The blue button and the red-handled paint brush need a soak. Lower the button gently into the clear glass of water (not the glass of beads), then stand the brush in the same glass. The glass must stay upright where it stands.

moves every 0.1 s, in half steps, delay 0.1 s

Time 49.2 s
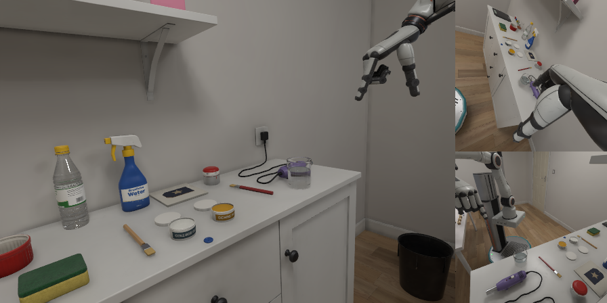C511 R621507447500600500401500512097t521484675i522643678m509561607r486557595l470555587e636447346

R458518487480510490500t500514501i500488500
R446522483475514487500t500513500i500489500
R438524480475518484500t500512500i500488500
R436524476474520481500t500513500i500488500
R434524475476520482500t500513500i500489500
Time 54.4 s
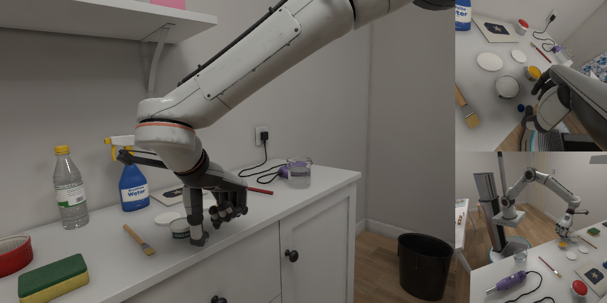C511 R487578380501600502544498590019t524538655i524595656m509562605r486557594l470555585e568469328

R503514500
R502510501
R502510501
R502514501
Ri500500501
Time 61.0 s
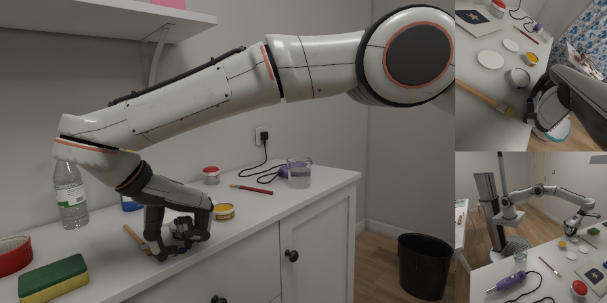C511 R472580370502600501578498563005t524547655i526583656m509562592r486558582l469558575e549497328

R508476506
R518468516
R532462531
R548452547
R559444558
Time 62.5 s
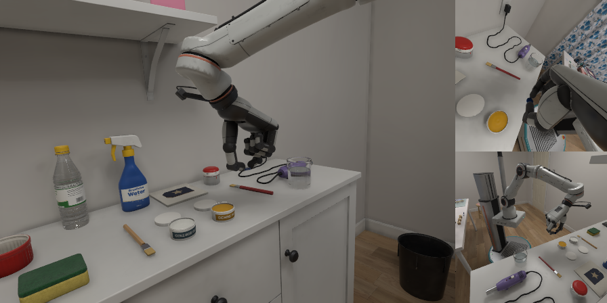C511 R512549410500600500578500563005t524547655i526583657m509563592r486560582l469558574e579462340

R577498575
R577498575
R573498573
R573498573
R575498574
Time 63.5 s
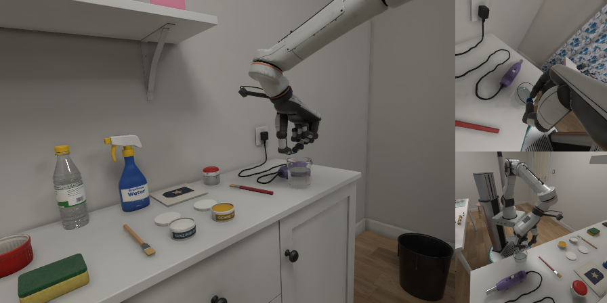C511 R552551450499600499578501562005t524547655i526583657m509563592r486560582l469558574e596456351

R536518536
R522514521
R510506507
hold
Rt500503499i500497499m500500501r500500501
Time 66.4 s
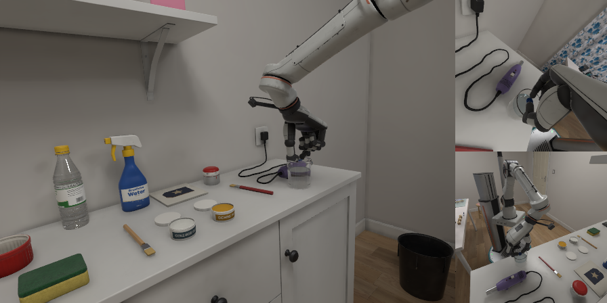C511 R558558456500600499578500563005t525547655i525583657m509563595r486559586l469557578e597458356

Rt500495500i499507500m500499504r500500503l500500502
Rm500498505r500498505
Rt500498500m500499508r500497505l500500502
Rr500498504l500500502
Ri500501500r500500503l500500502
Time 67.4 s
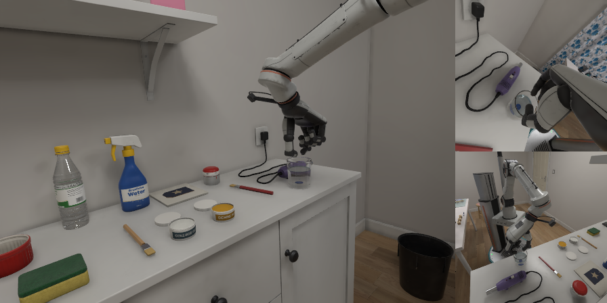C511 R557553456500600500577500564014t525542655i525592657m509562605r486557593l469557583e598457354

R416490469501488498500
R415506468501488498500l501499501
R418526470501486498500
R432546475502486501500
R450562481500490503500
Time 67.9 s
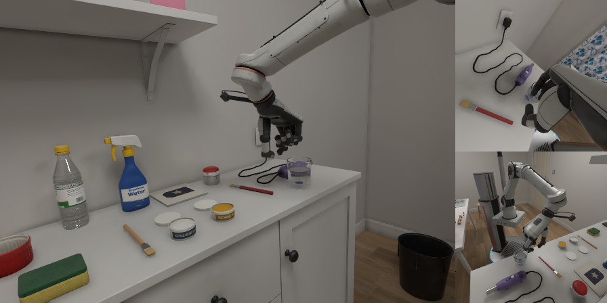C511 R535553448502600502569497572014t525542655i525592657m509562605r486557594l470556584e589461352

R468570487500492503500
R483568493
R492554494502498501500
R500542497
R501526498
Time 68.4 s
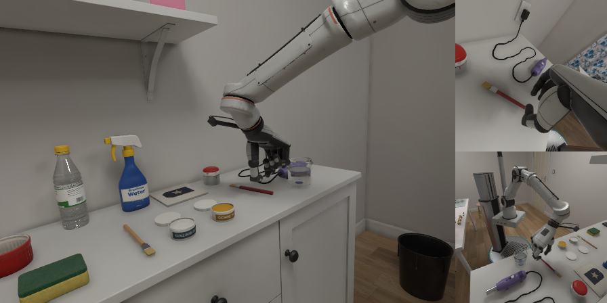C511 R526570445502600502565497576014t525542655i525592657m509562605r486557594l470556584e582467354

R503510500
hold
hold
hold
R505508496
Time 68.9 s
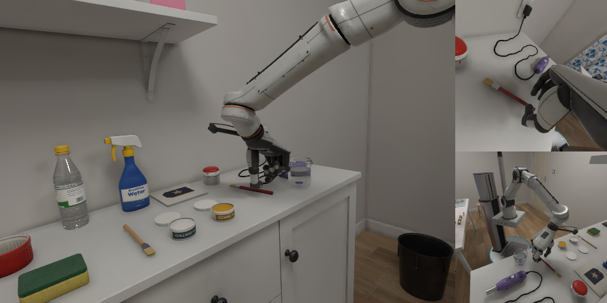C511 R526574445502600503564497576014t525542655i525592657m509562605r486557594l470556584e581468355

R509518494497498500500
R506522495
R504518498500500500500
R501512498
R501508498
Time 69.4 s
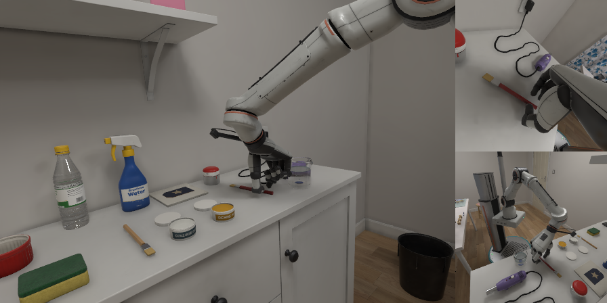C511 R527578445502600501564498577014t525542655i525592657m509562605r486557594l470556584e581468356

R501506498
R501504498
R501502498
hold
hold
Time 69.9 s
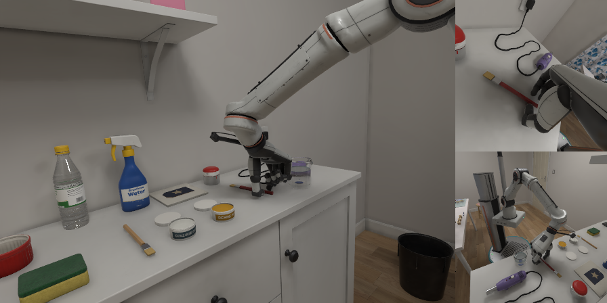C511 R527580445502600502564497577014t525542655i525591657m509562605r486557594l470556584e580469356

Rt500505500i501495500
hold
Ri500495500
Rt500502500i500495500
Rt500502500i500495500
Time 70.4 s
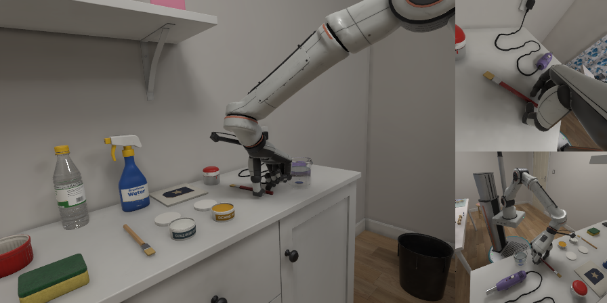C511 R527580445502600502564497577007t525546655i525587656m509562605r486557594l470556584e580469356

Rt500502500i501495500
Rt500503500i501495500
Rt500504500i501495500
R501500498t500504500i500496501
Rt500500499i499500500
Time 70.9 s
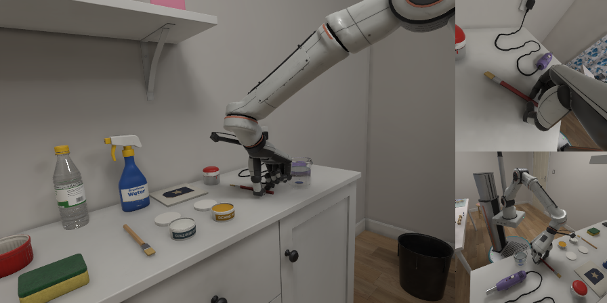C511 R527580445502600502564497577000t525550655i526580656m509562605r486557594l470556584e580469356

Rt500503498i500497498m500500498r500500498l500500499
R501500498t501507496i501493496m500499495r500500496l501500496
Rt501510495i502491495r500500496
Rt501509496m500500495r500500496l501501496
Rt501510496i502491496m500500495r500500496l501501496
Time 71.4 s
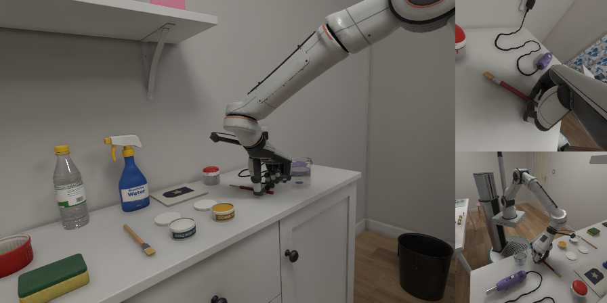C511 R527580445502600502564497577000t525551654i526578656m509561601r486557590l470556581e580469356

Rr500500496
R503500500m500500496r500501496l500501497
Rm500500496r500501496l500501497
hold
R501500498m500501496r499501496l500501497
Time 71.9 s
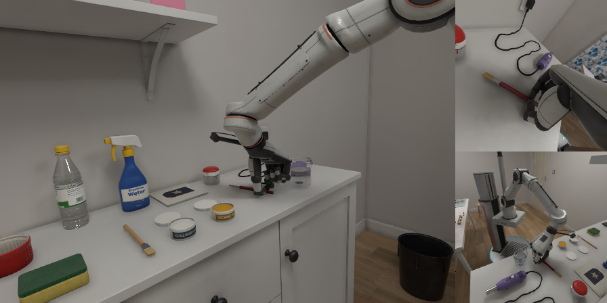C511 R527580445502600502564497577000t525552654i527577656m509562594r486557584l470558576e580469356

hold
hold
Rm500502498r500502499l500501499
hold
hold
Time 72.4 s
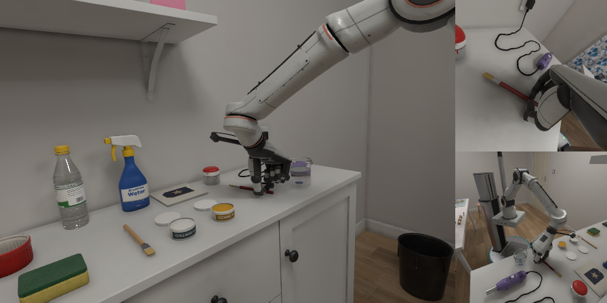C511 R527580445502600502564497577000t525552654i527577656m509563590r486558581l469559573e580469356

R504478498r499502499
R508454499500498497500
R521428505497492490500
R533416509495488484500
R539408511494484478500
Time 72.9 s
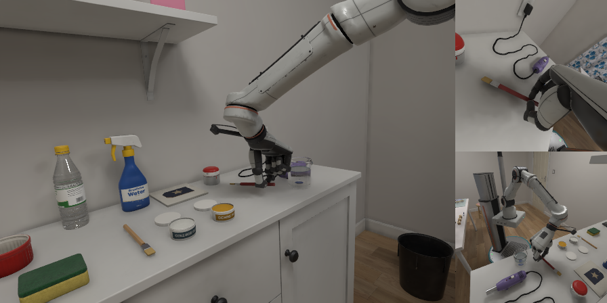C511 R529572445505600501562496578000t524552654i527577656m509564589r485561580l469560572e583466354

R541406512492484474500
R541404515492484474500
R544404514493482473500
R545408516491480471500
R545414516491480471500
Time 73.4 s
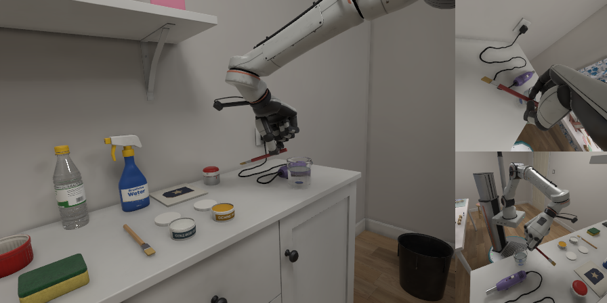C511 R541546449527596497547490588000t524552654i527577656m509564589r485561580l469560572e588461352

R548424515492480470500
R551436515491480469500
R553450516491480469500
R551462515492480470500
R551468512492480470500
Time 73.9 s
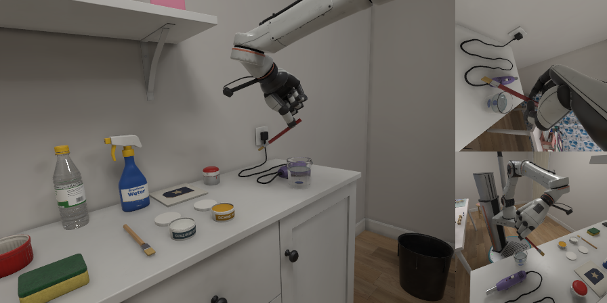C511 R555527453552585496527488596000t524552654i527577656m509564589r485561580l469560572e592459351

R549470511492480470500
R546472511492478470500
R543476512492478470500
R540484509492480470500
R537492507493482473500
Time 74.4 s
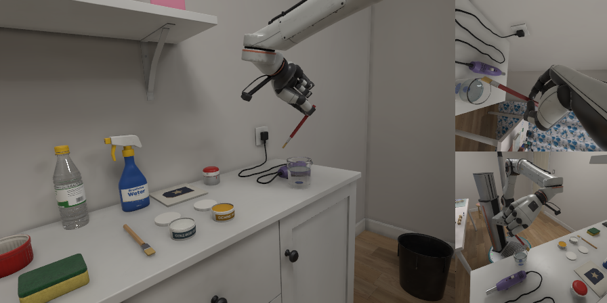C511 R569519457574567502504492600000t524552654i527577656m509564589r485561580l469560572e596456349

R529512504494486481500t502509497i501491495
R523524502497492488500
R513518499499496494500
R504506498
hold
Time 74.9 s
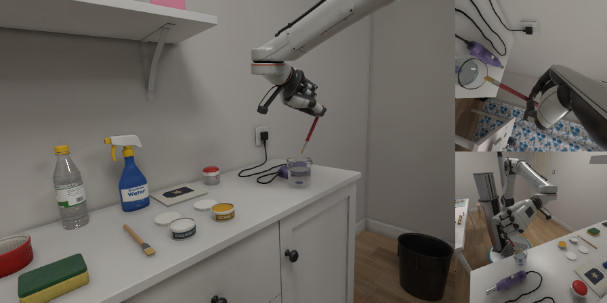C511 R576521459583555508492498600000t525552654i526578656m509564589r485561580l469560572e598454349

hold
R501502498496498505500
R501506498493496510500
R501516498492494511500
R498530499492494511500
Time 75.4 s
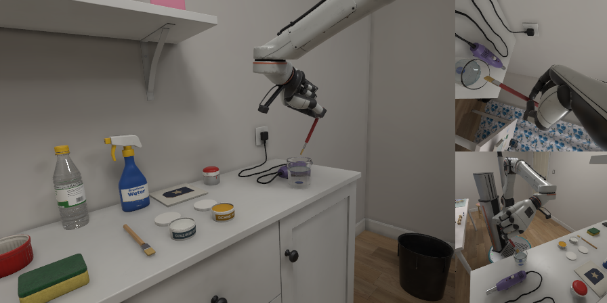C511 R576522459581558508491500600000t525552654i526578656m509564589r485561580l469560572e599454348

R494546498
R491554496
R486558495
R485558497
R487552498
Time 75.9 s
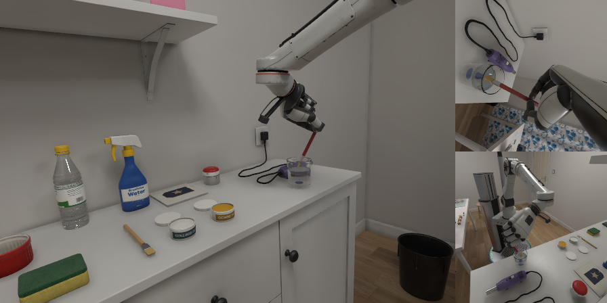C511 R574535459578562507488503599000t525552654i526578656m509564589r485561580l469560572e598455350

R487542498
R490530497
R494518498
R500508497
hold
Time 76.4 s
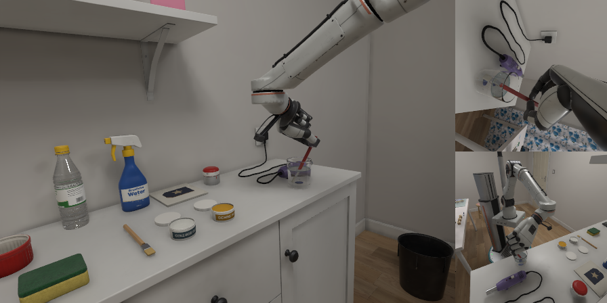C511 R570546458579561508488503599000t525552654i526578656m509564589r485561580l469560572e594459353

hold
hold
R501496498t501504498i501495497
Rt499500500i500499500
R498496499t500499500i500501500
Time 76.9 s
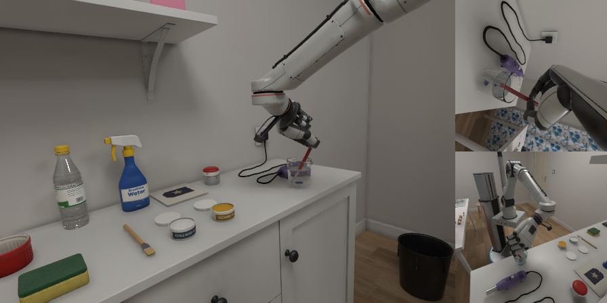C511 R570546458578562508488503599000t525552654i526578656m509564589r485561580l469560572e594459353

R498496499t500498500i500502500
R498496499i500503500
R497494498t500497500i499504500m500500501r500500501l500500501
R485482497t500492500i499510500m500499507r500498506l500500504
R473464493t499486502i498514499m500499508r500498505l501497507
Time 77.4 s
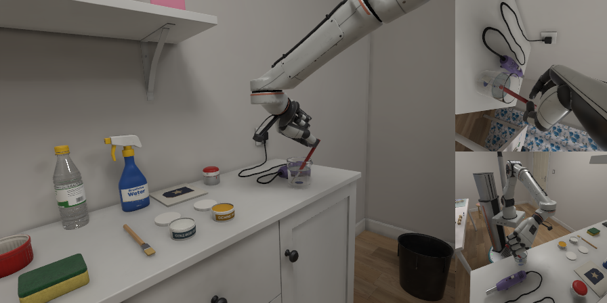C511 R569545458578562508488503599002t525550654i526581657m509564589r485561580l469560573e593459353

R466444485t499485502i498517500m499500508r500498509l502495506
R465430477t496485507i497515505m499500508l501497506
R476422468t498492504m500499507r500499507l501499505
R487420463m500498506r500500503
R496434468r500500503l501500502
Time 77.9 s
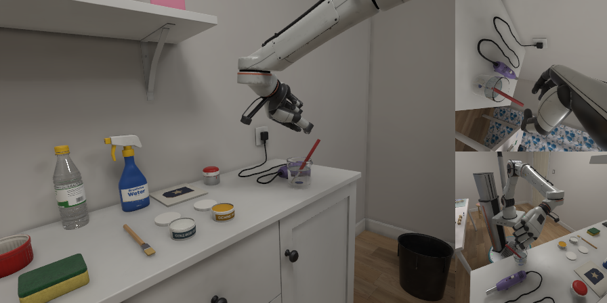C511 R561530454578562508488503599032t522530660i522603661m509563602r486558591l469555582e593457349

R499456477
R501478488r500499501l500500501
hold
hold
hold
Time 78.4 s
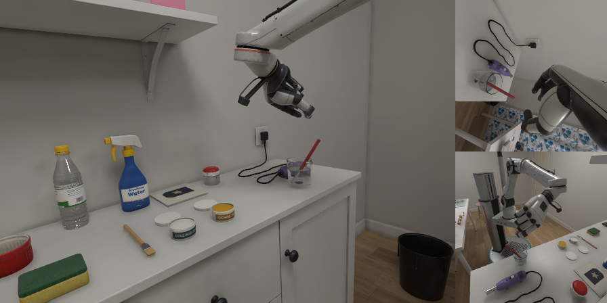C511 R560520449578562508488503599032t522529660i522604661m509562605r486557594l469555584e595454345

hold
hold
hold
hold
hold
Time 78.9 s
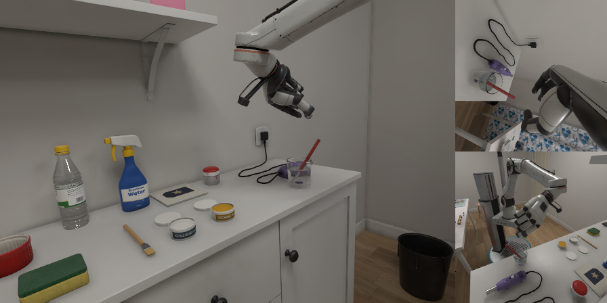C511 R560520449578562508488503599032t522529660i522604661m509562605r486557594l469555585e595455346

hold
hold
hold
hold
hold
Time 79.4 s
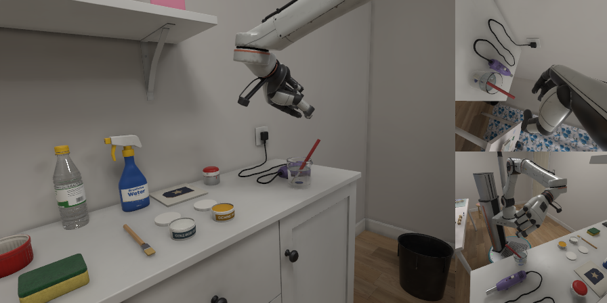C511 R560520449578562508488503599032t522529660i522604661m509562605r486557594l469555585e595455346

hold
hold
hold
hold
hold
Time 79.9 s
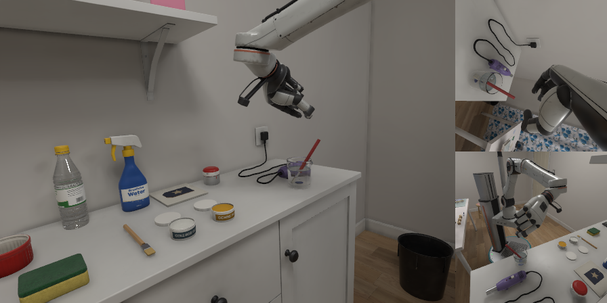C511 R560520449578562508488503599032t522529660i522604661m509562605r486557594l469555585e595455346

done
